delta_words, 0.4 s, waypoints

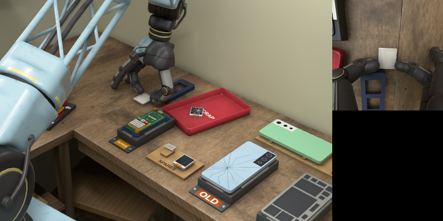R -40 795 1332, -19 98 -9, -72 -7 69, 30, tips 0 -29 158, 30 98 175, 0 24 160, -30 104 172. Camera 806, 1 53 85, 100 -2 0

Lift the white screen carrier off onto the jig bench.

R left 1 down 7 near 2 tipnear 2 tipright 1 open 4t500498500i500500500m500502500r500499500
